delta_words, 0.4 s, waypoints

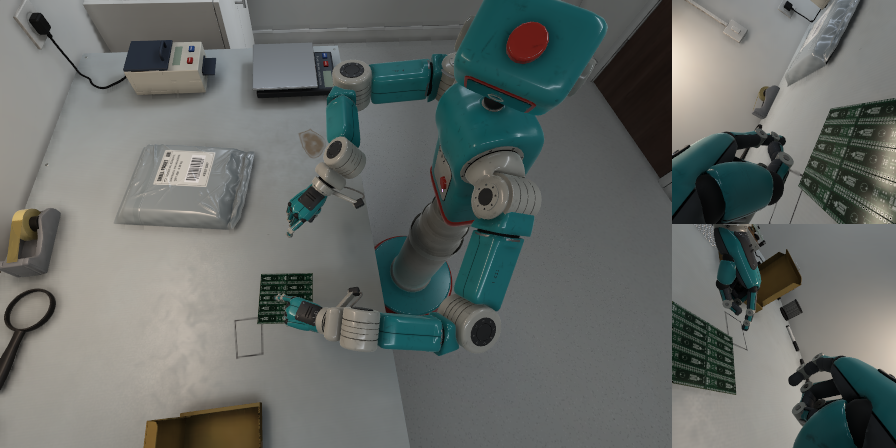R -47 586 302, -30 94 -19, -60 -34 -73, 34, tips 10 1 73, 10 61 74, 4 29 49, -6 27 44, -14 26 40. L -53 640 152, -34 94 8, 87 34 -37, 0, tips 22 -51 62, 19 -73 80, 4 -27 42, -7 -25 39, -15 -25 36. Camera 687, 4 88 47, 100 -4 0

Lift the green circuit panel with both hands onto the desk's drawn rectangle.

R right 12 up 12 away 16 tipaway 0 open 1t500499500i500500500m501500500r500500500l500500500 L right 15 down 35 away 25 tipaway 3 ccw 12 tipright 1t500500500i500500500m500500500l500500500
